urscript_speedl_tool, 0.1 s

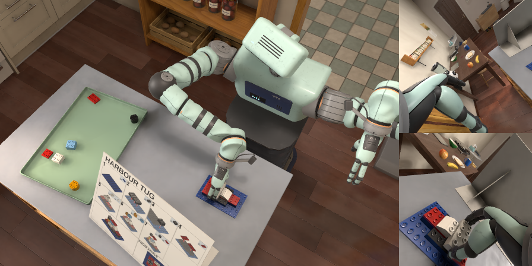R 71 1143 461, -1 100 2, -51 1 -86, 58, tips 13 3 105, 17 74 106, 4 74 105. L 421 864 419, 0 100 0, 28 0 96, 81, tips 13 10 103, 18 -89 104, 3 -90 105. Base. Camera 1199, 0 86 51, 100 0 0

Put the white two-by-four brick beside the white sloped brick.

speedl(in_tool([0.005, 0.000, 0.021, 0.00, 0.00, 0.00]), a=5) # right
rq_move(119) # right
set_thumb([0.000, 0.000, 0.000]) # right
set_index([0.000, 0.000, 0.000]) # right
set_middle([0.000, 0.000, 0.000]) # right
speedl(in_tool([0.000, 0.000, 0.000, 0.00, 0.00, 0.00]), a=5) # left
rq_move(0) # left
set_thumb([0.000, 0.000, 0.000]) # left
set_index([0.000, 0.000, 0.000]) # left
set_middle([0.000, 0.000, 0.000]) # left
set_base([0.000, 0.000, 0.00])
